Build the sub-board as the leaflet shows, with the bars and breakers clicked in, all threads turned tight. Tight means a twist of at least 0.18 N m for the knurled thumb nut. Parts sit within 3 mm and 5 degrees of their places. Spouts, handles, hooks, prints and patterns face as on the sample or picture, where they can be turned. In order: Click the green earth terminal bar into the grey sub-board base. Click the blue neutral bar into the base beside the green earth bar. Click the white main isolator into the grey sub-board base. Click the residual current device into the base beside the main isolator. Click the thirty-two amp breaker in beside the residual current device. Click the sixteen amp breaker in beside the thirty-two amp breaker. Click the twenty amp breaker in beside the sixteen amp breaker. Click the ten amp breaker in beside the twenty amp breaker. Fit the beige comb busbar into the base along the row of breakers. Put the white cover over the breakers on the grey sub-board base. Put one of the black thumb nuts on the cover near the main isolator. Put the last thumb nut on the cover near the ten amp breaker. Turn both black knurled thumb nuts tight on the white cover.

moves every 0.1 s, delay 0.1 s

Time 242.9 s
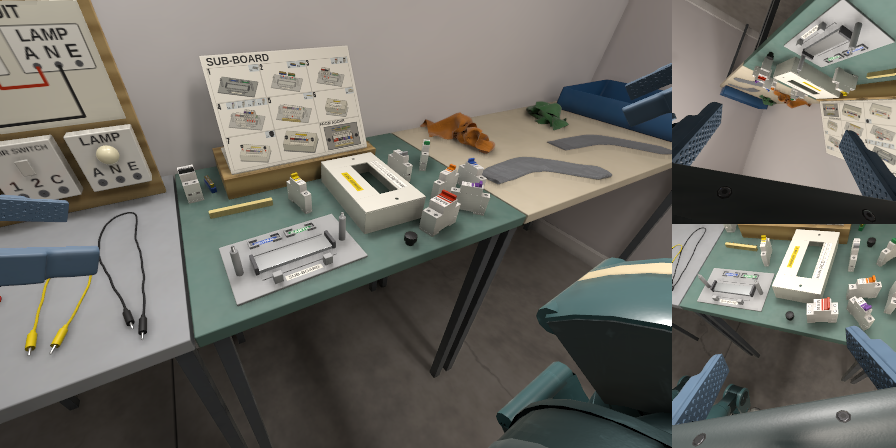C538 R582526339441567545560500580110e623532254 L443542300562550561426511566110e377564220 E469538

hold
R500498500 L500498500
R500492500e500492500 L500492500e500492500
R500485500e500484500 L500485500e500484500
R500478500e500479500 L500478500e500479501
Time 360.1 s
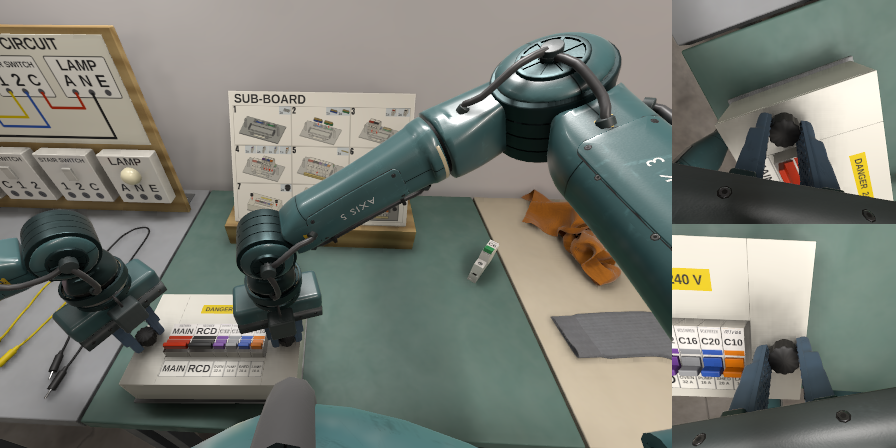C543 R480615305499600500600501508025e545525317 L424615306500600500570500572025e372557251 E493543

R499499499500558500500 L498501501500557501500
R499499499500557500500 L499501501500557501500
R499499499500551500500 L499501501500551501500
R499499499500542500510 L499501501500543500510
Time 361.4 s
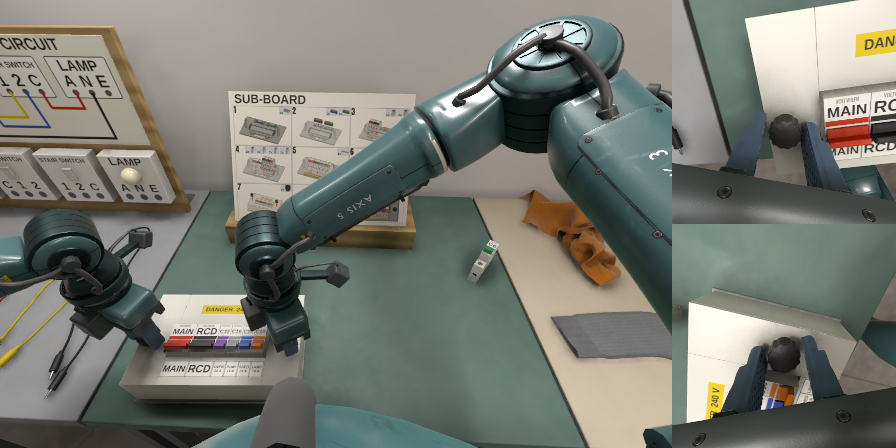C543 R480615305499600500554500416034e544523316 L424616306499600500596501473034e372555252 E493543

R501500500500453500500 L500500500500453499500
R500500500500447499500e501503501 L500500500500446499500
R500500500500443500500 L500500500500443500500
R500500500500442500500 L500500500500443500500
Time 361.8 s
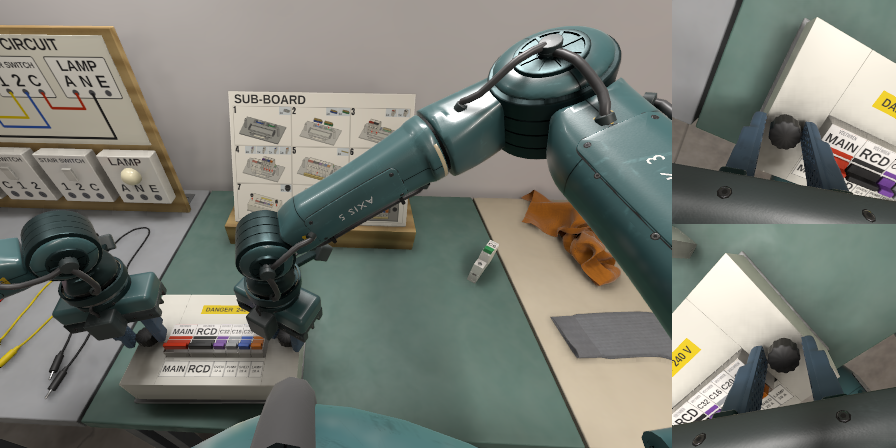C543 R480615305500600500596500473034e545525317 L424616306499600500590501544034e372557252 E493543

R501501500500442500500 L501500501500442500500
R500500500500443500500 L500500500500442500500
R500500500500442500500 L500500500500442500500
R500500500500442500500e500501500 L500500500500442500500e500500500
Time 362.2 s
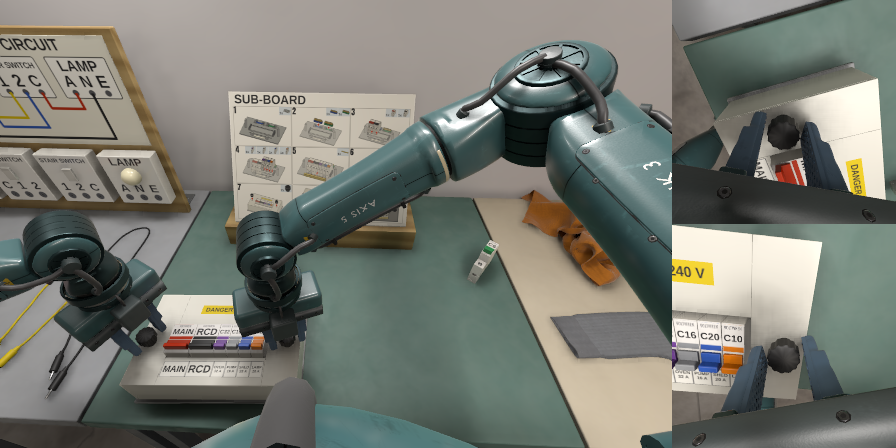C543 R480616305500600500585501552034e547527317 L424616306499600500529500596034e373558251 E493543

R500500500500442500500 L500500500500442500500
R500500500500442500500 L499499500500443500500
R500500499500443500500 L500500500500443500500
R500500500500443500500 L500500501501442500500
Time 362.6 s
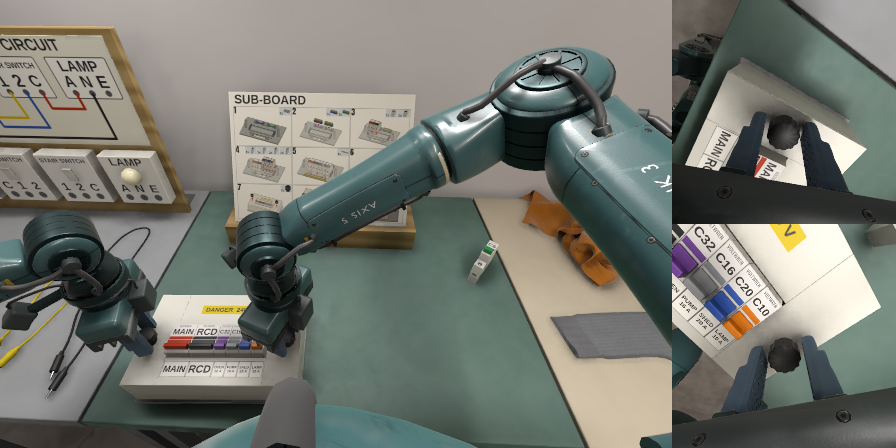C543 R480616305500600500510500600034e547528318 L424616306499600500441499581034e373559251 E493543

R500500500500442500500 L500500500500442500500
R500500500500442500500 L500500500500442500500
R500500500500442500500e500501500 L500500500500442500500
R500500500500442500500 L500500500500442500500
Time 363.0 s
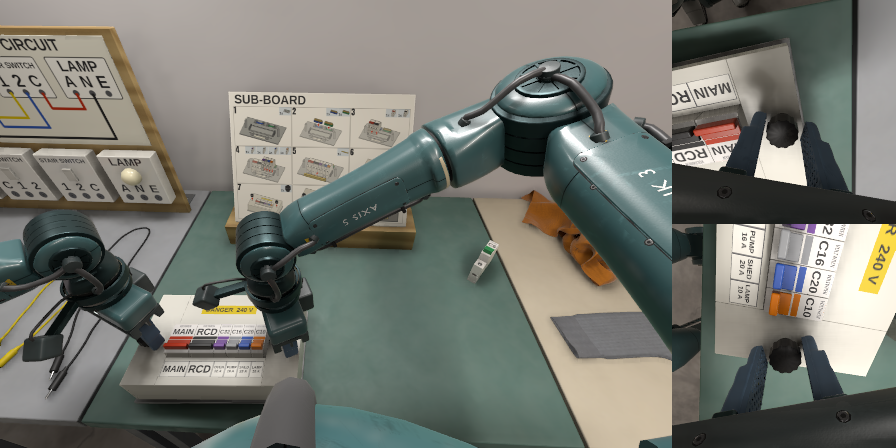C543 R480616305500600500441500581034e548530318 L424616306499600500402499521034e373561251 E493543

R500500500500442500500 L500500500500443500500
R500500500499443500500 L500500500500443500500e499500499
R500500500499443500500 L500500500501442500500
R500500500500442500500 L500500500500442500500
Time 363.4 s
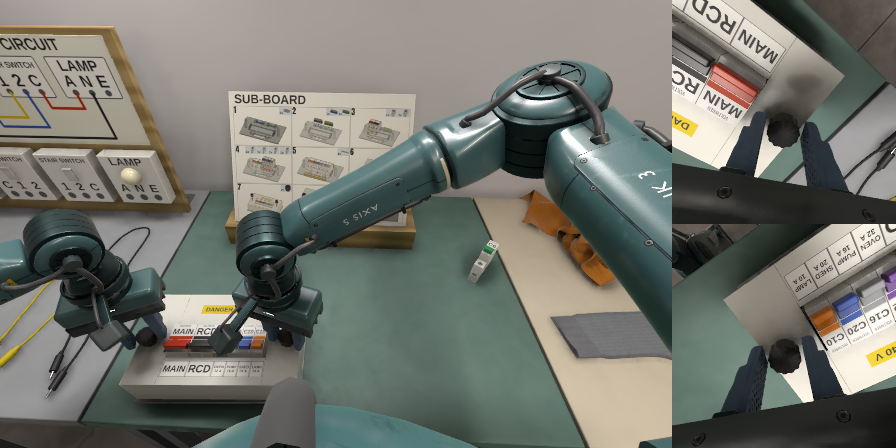C543 R480615305500600499401500512034e548531318 L424615306499600500418499442034e373562251 E493543

R500501500500442500500e499501500 L500500500500442500500
R500500500500442500500 L500500500500442500500
R500500500500442500500 L500500500500442500500
R500500500500443500500 L500500500500444500500
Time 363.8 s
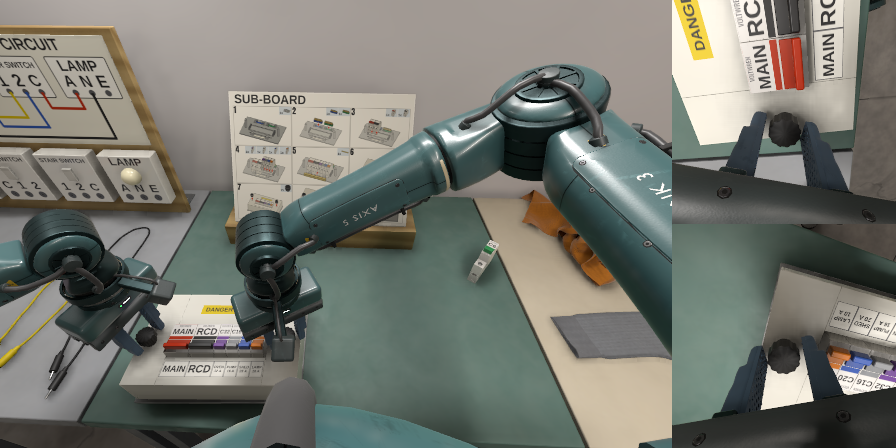C543 R480616305500600499431500427034e548532318 L424616306499600500497500400034e374564250 E493543

R500500500500449500500 L500500500500449500500
R500500500500458500466 L500500500500458500466
R500500500500473500500 L500500500500473500500
R500500500500486500500 L500500500500486500500
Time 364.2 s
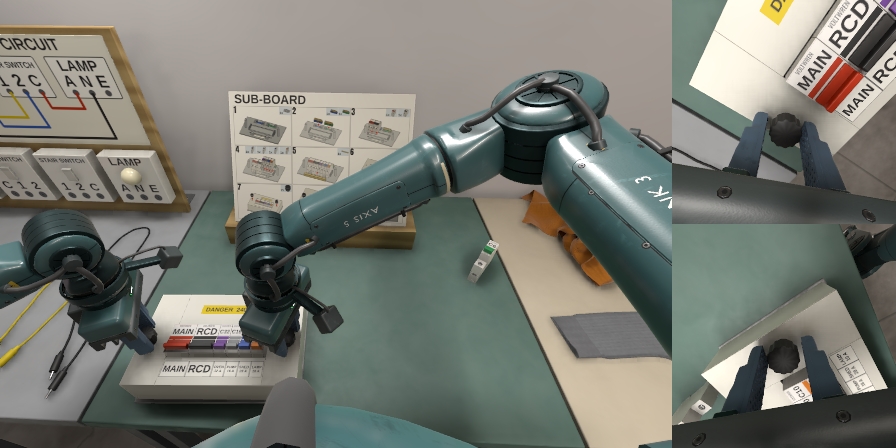C543 R480616305500600500474500403026e549533318 L424616306499600499545500411026e375566250 E493543

hold
hold
hold
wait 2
R500500499500516500500e497495499 L500500501501516500500
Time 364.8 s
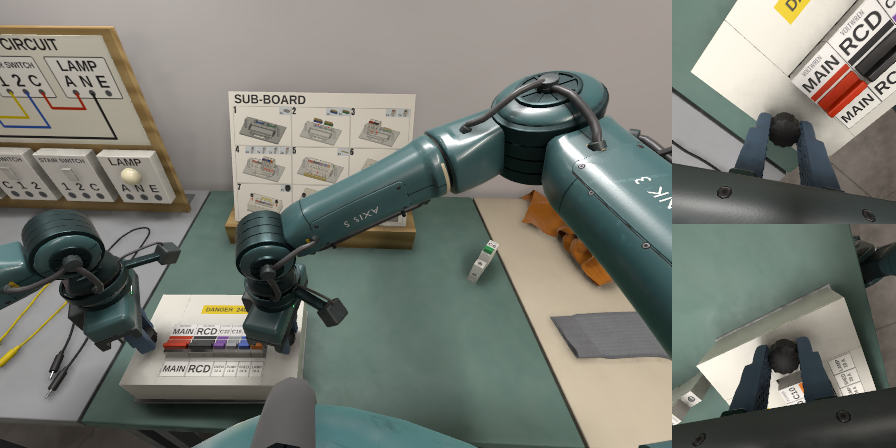C543 R480615305500600500477500403025e549533318 L424616306499600499548500412025e375566250 E493543

R499500500500533500500 L500500501500534500500
R499500500500547500500 L500500501500547500500
R499500500500554500500 L500500501500554500500
R499500500500557500500 L500501500500558500500
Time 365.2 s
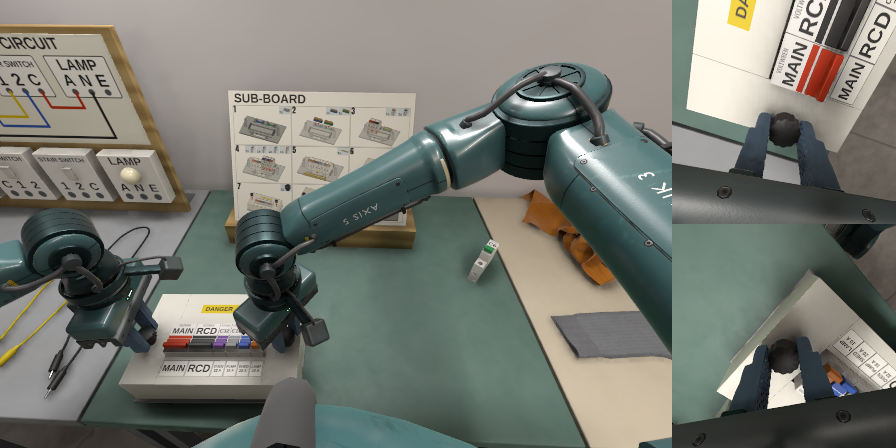C543 R480615305500600499427499432025e548531318 L424615306499600499491499400025e374565250 E493543

R499500500500558500500 L500501500500558500500e498492501
R500500500500558500500 L500501500500558500500
R500500500500558500500 L500501499500558500500
R500500501500558500500 L500501499500558500500
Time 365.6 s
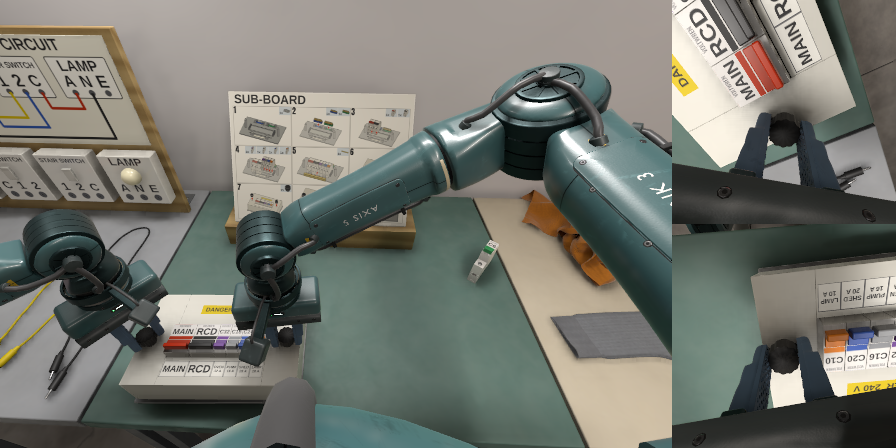C543 R480616305500600499400500507025e548531318 L424616306499600500421499439025e374563251 E493543

R500499501500558500500e497495499 L500501499500557500500
R500499501500558500500 L500501499500557500500
R500500500500558500500 L499501499500558500500
R500500500500558500500 L499501499500558500500
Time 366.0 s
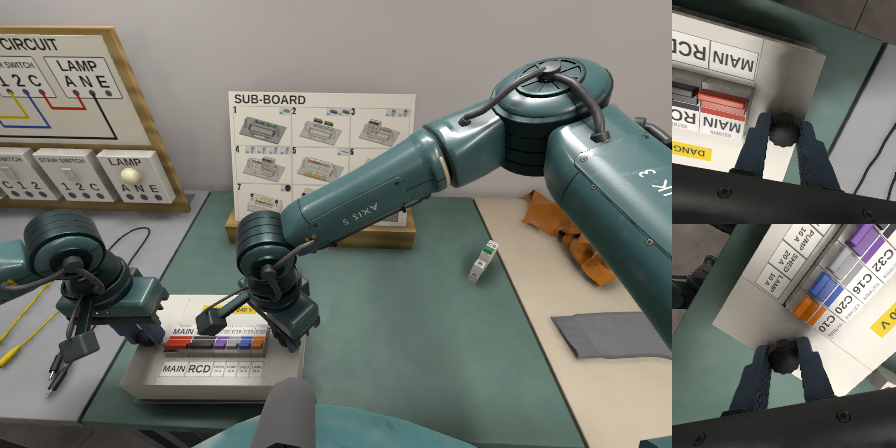C543 R480616305499600500446500584025e547530318 L424616306499600500404499527025e373561251 E493543

R500500500500558500500 L499501499499558500500
R500499500500558500500 L499501499499558500500
R500499500500558500500e498495499 L498501499500558500500
R500499500500558500500 L498501499500558500500
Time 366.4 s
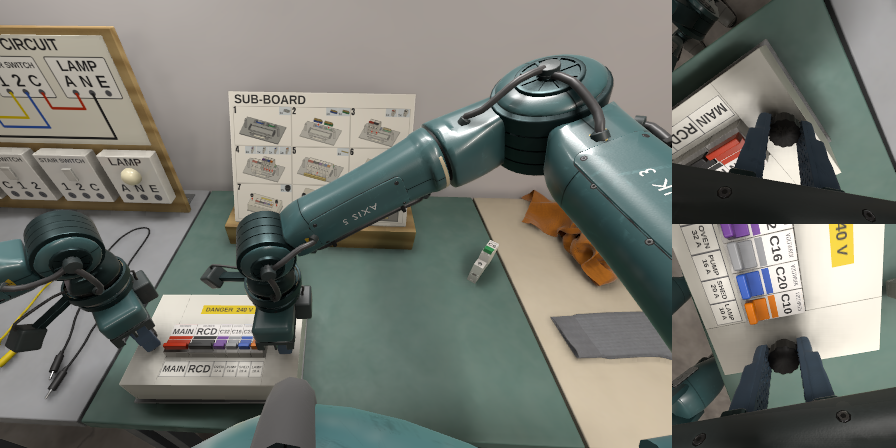C543 R480616305499600500526500597025e547529318 L424616306499600500455499589025e373560251 E493543

R500499500500558500500 L498501499500558500500
R500499500500557500500 L498501499500557500500e499493501
R500499500500557500500 L498501500500557501500
R500499500500558500500e498494499 L498501500500558501500
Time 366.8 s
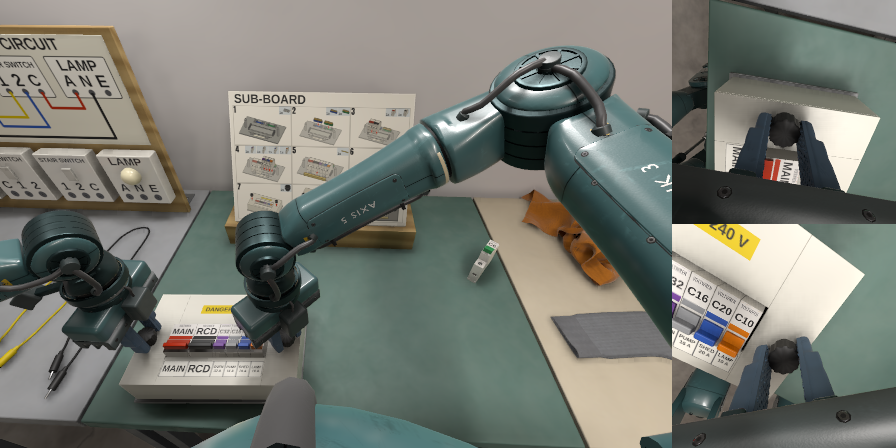C543 R480616305500600500583500556025e546527317 L424616306500600500525500597025e372557251 E493543

R500499499500558500500 L498501500500558501500
R500499499500558500500 L498501500500558501500
R500499499500558500500 L498501500500557501500
R499499499500558501500e497493498 L498501501500557501500
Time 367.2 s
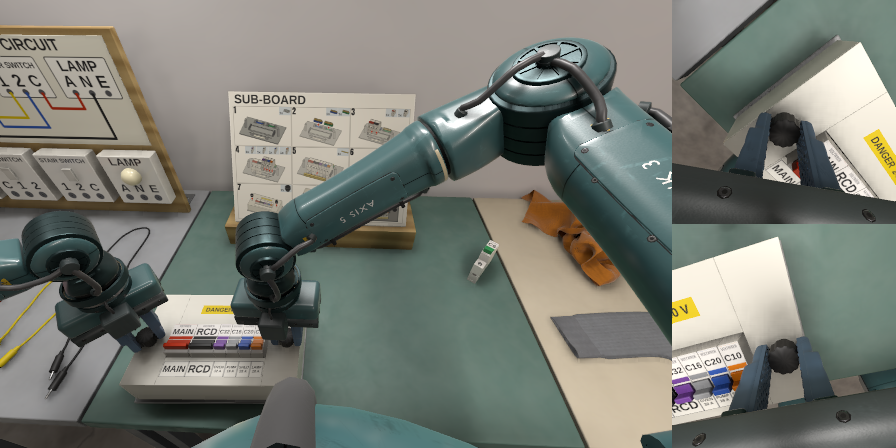C543 R480616305500600500597500477025e545526317 L424616306500600500588500547025e372556252 E493543

R499499500500557501500 L499501501500557501500
R499499500500551501500 L499501501500551501500
R499499500500542501510 L499501501500542501510
R499499500500527501509 L499501501501527500508
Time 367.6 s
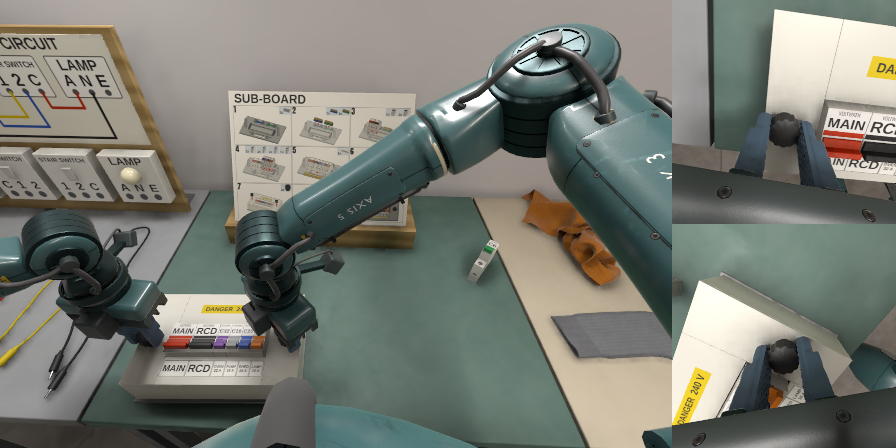C543 R481616305500600500557499418026e544524316 L424615306500600499597500477025e372555252 E493543

R499499500500514501500 L499501501501514500500
L500500500500505501500
hold
hold
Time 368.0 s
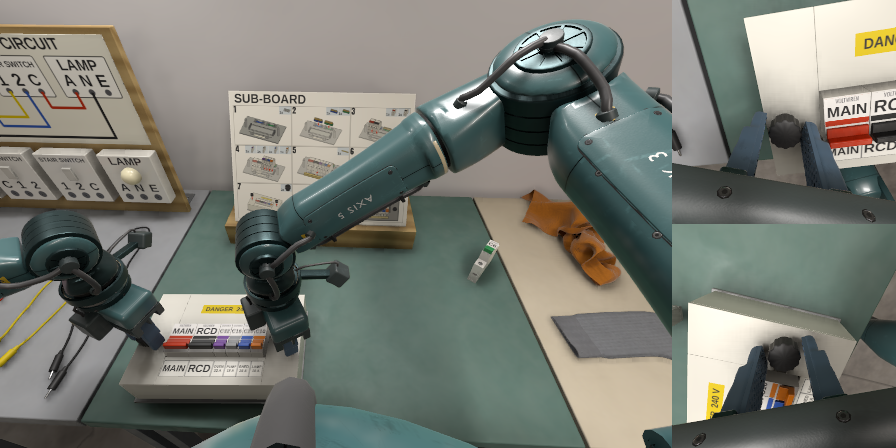C543 R480615305499600499547500412034e545523316 L424616306499600500594501465033e372555252 E493543

hold
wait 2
R500500500500484500500 L500500500500484500500
R500500500500467499500 L500500500500467500500
R500500500500454500500 L500500500500453500500
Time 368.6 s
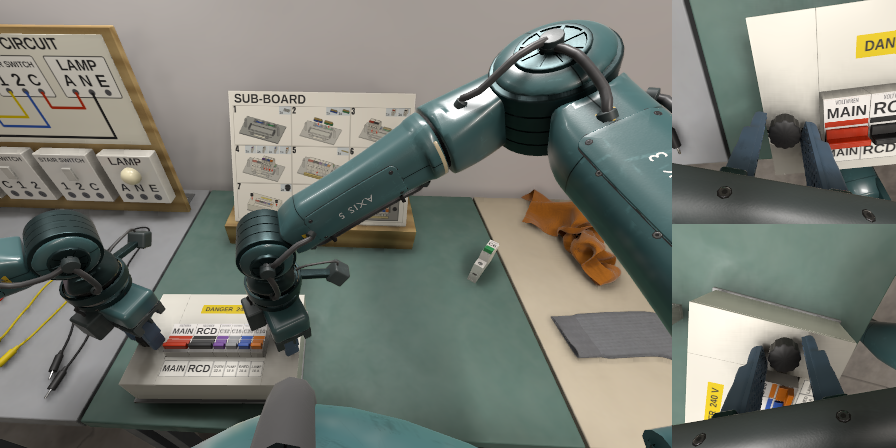C543 R480615305500600500559500420034e545524317 L424616306499600500598501479033e372556252 E493543

R500501499500447500500 L500500500500447500500e500499500
R501501499500443500500 L500500500500443500500
R500500500500442500500e502503501 L500500501501442500500
R500500500500442500500 L500500500500442500500
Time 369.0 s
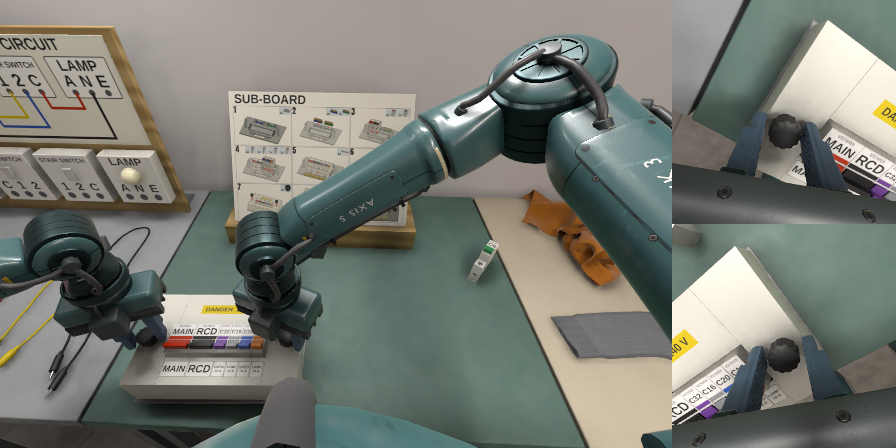C543 R480616305500600500598500482034e546526317 L424616306499600500585501552033e372556252 E493543

R500500500500442500500 L500500500500442500500
R500500500500442500500 L500500500500442500500
R500500500500442500500e500501500 L500500500500442500500
R500500500500442500500 L500500500501443500500
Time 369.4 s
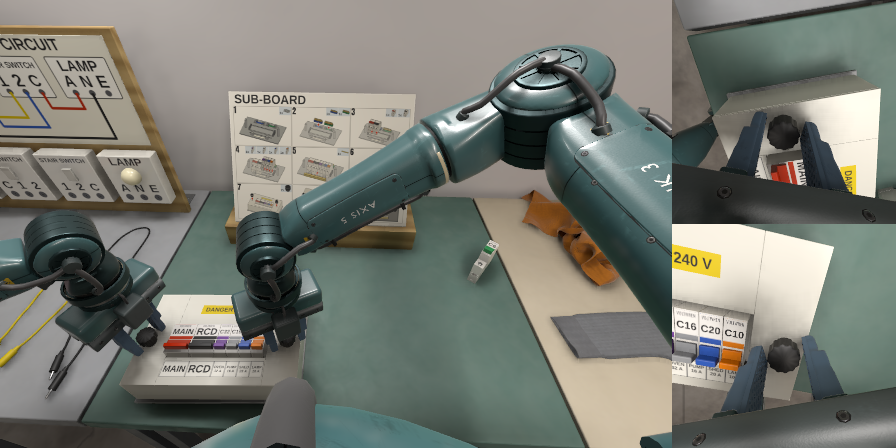C543 R480616305500600500580500561034e547528317 L424616306499600500519500598033e373558252 E493543

R500500500500442500500 L500500500500443500500
R500500500500443500500 L500500500500442500500
R500500500500443500500 L500500500500442500500
R500500500500442500500 L500500500501442500500
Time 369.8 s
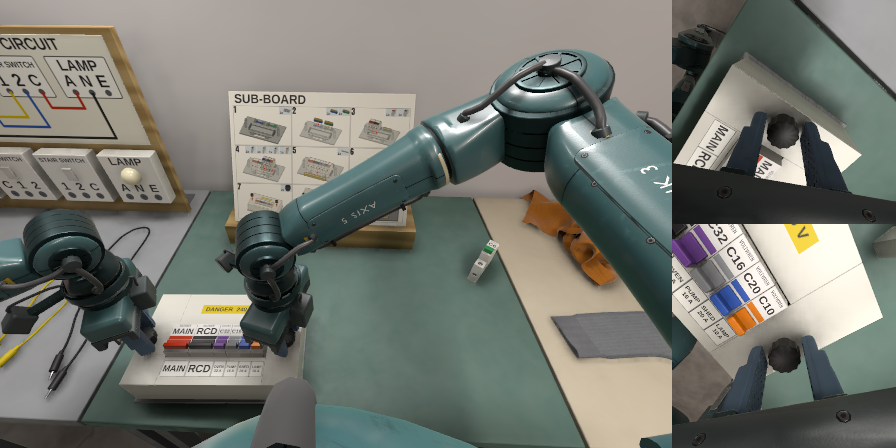C543 R480615305500600500499500600034e547529318 L424616306499600500433499574033e373560251 E493543

R500500500499442500500 L500500500501442500500e500501499
R500500500499442500500 L500500500500442499500
R500500500500442500500e500500500 L500500500500442499500
R500501500500442500500 L500500500500442500500
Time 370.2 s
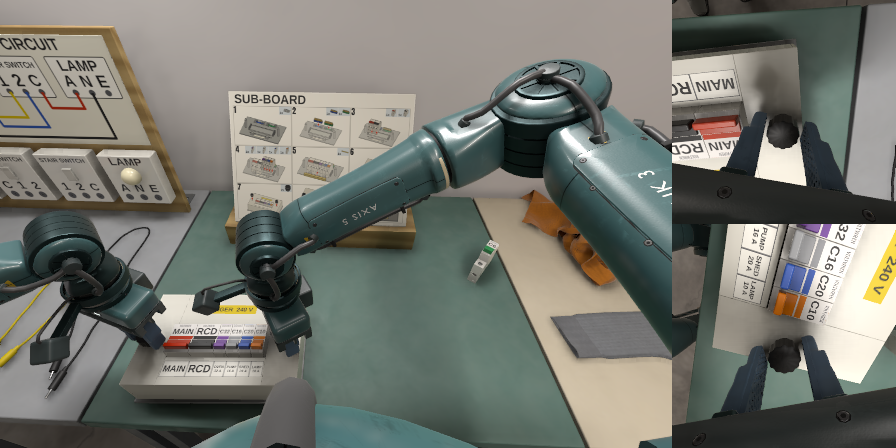C543 R480616305500600499433500574034e548530318 L424616306499600500401499511033e373561251 E493543

R500500500500443500500 L500500500500443500500
R500500500500443500500 L500500500500443500500
R501500500500442500500 L500500500500442500500
R500500500500442500500e500500500 L500500500500442500500
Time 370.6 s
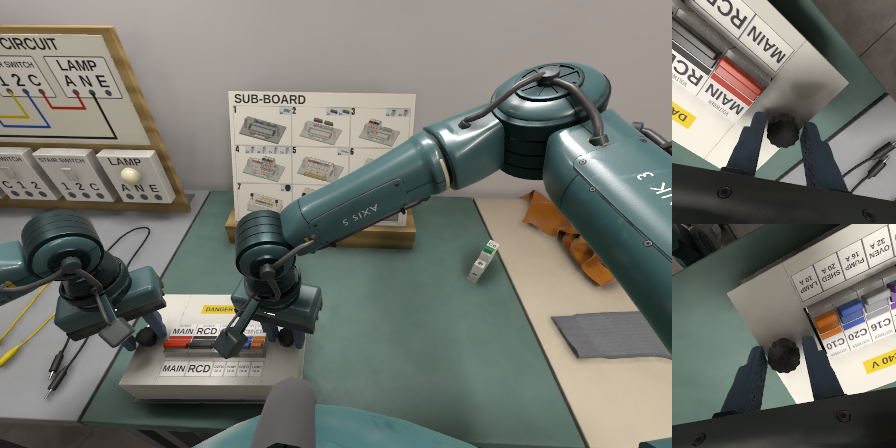C543 R480616305500600500400500502034e548531318 L424616306499600500424499435033e374563250 E493543

R500500500500442500500 L500500500500442500500
R500500499500442500500 L500500500500442500500
R500500499499443500500 L500500500500443500500e500502499
R500500500500449500500 L500500500500449499500
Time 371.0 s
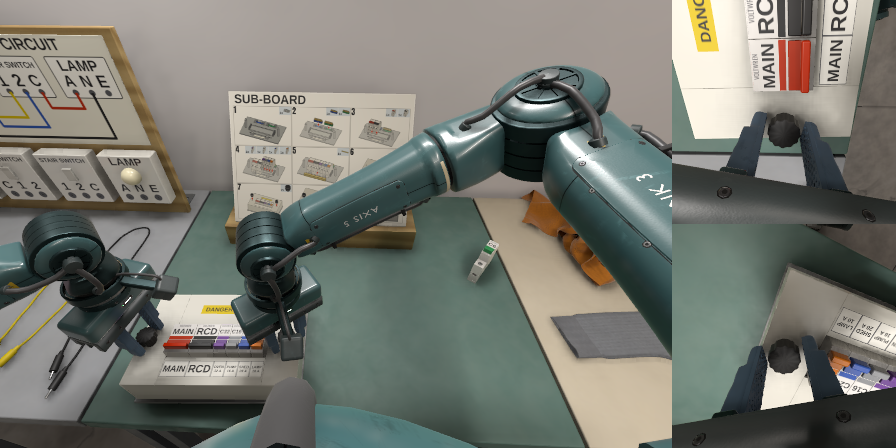C543 R481616305500600500431500427034e549532318 L424616306499600500497500400033e374565250 E493543

R500500501500458500466 L500500500500458499467
R500500500500473500500 L500500500500473500500
R500500500500487500500 L500500500500487500500
R499500500500495500500 L500500501500495500500
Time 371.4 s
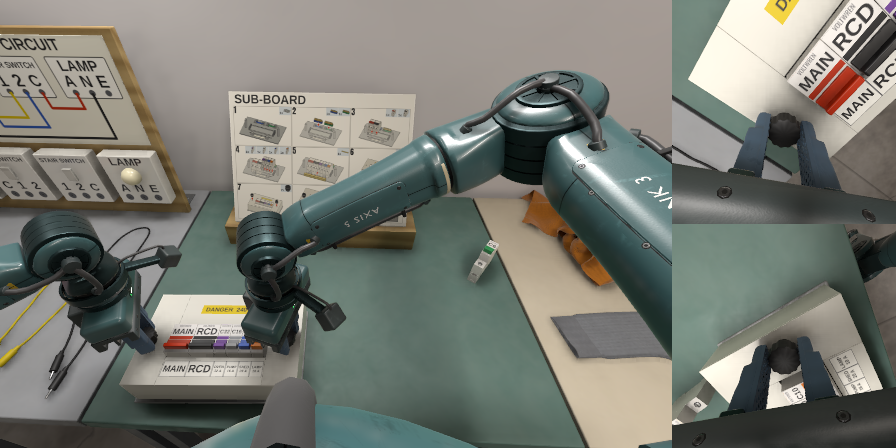C543 R481616305500600500477500403025e549533318 L424616306499600500548500412025e375566250 E493543

hold
hold
R499500500500516500500 L500500501500517500500
R499500500500534500500e497495499 L500500501500534500500
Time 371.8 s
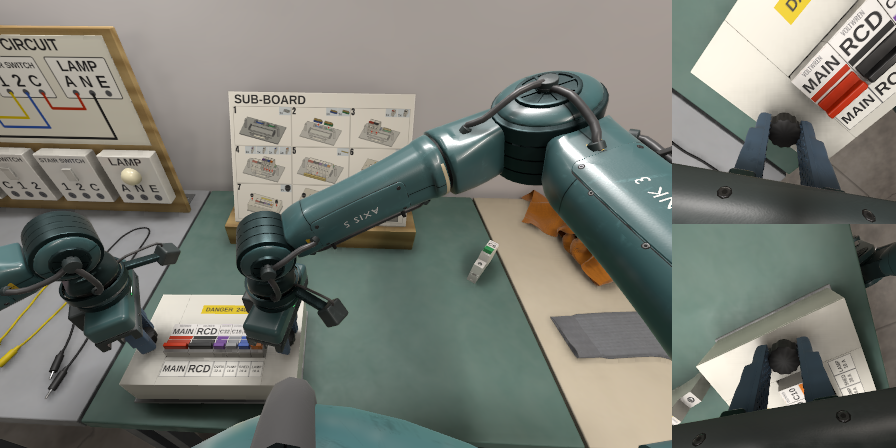C543 R481616305500600500471500404025e549533318 L424616306499600500542500409025e374566250 E493543

R499500500500547500500 L500500501500547500500
R499500500500554500500 L500500501500554500500
R499500500500558500500 L500500500500558500500
R499500500500559500500 L500500500500558500500
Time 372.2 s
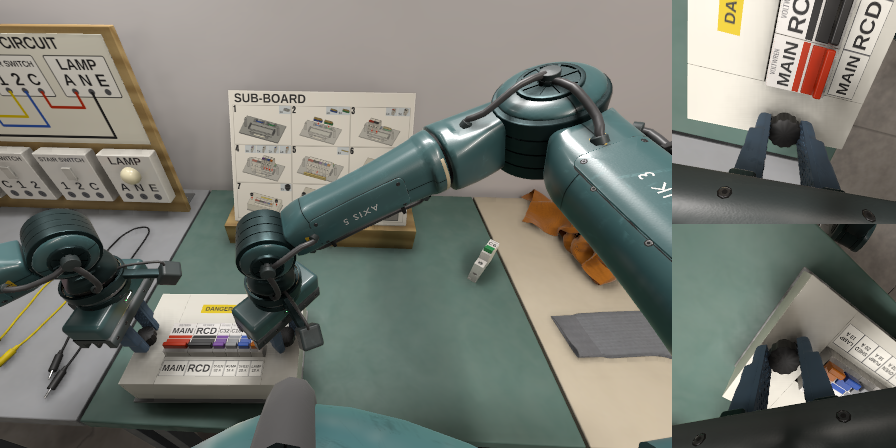C543 R480615305500600499421500439025e548531318 L424615306499600500481500402025e374564250 E493543

R499500501500558500500 L500500500500558500500
R500500501500558500500 L500500500500558500500e498492501
R500500501500558500500 L500500499500558500500
R500500501500558500500 L500500499500558500500
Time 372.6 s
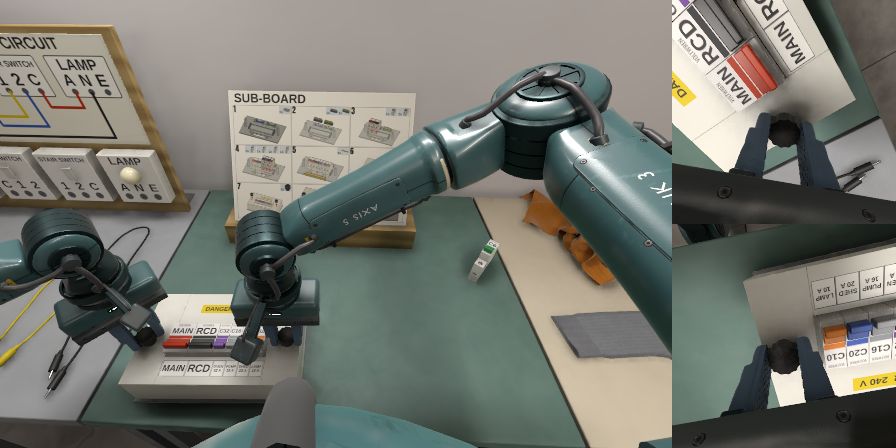C543 R480616305500600499404500527025e548531318 L424616306499600500410499457025e374562251 E493543

R500500501500558500500 L499500499500558500500
R500500501500558500500e498495499 L499500499500558500500
R500500501500558500500 L499500499500558500500
R501500501500558500500 L499500499500558500500
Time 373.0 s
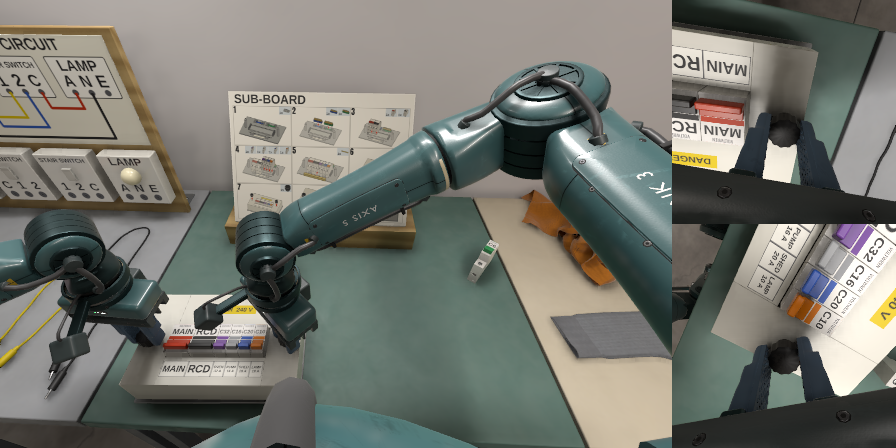C543 R480615305499600499455500589025e547529318 L424616306499600500407499537025e373561251 E493543

R501500500500558500500 L499500499500558500500
R501500500500558500500 L498501499500557500500
R501500500500558500500 L498500499500557500500e498493499
R501500500500558500500 L498500499500558500500
